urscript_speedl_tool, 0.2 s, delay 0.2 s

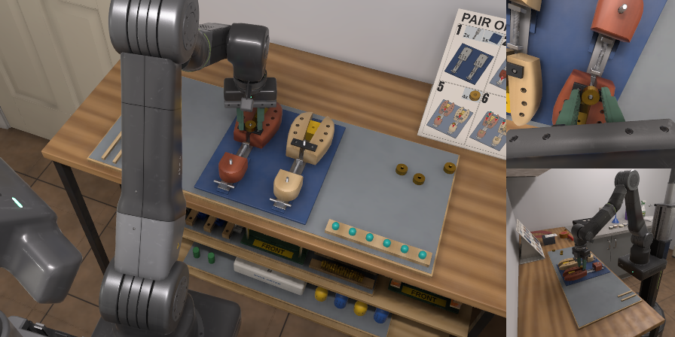R -6 914 866, 0 100 0, -100 0 -2, 31. Base. Camera 993, 0 78 63, 100 0 0

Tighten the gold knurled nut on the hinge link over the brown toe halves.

speedl(in_tool([0.002, -0.001, -0.001, 0.00, 0.00, -2.07]), a=5)
rq_move(184)
set_base([0.000, 0.000, 0.00])
